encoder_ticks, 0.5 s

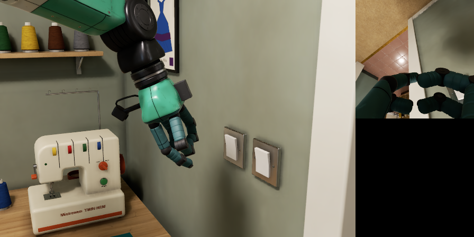R joints -70 17 91 -21 59 -22, 302 451 1293, 37 13 -92, -19 98 6, 0, tips 0 0 146, 18 11 108, -18 11 108, -18 -11 108. Torso joints 929. Camera 494 -124 1505, -33 92 -22, 94 34 0
1249,2239,3081,1814,2723,1803,0,0,0,146,18,11,108,-18,11,108,-18,-11,108,929

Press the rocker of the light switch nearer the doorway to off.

1247,2323,3077,1610,2504,1805,0,0,0,147,18,11,108,-18,12,108,-18,-12,108,929
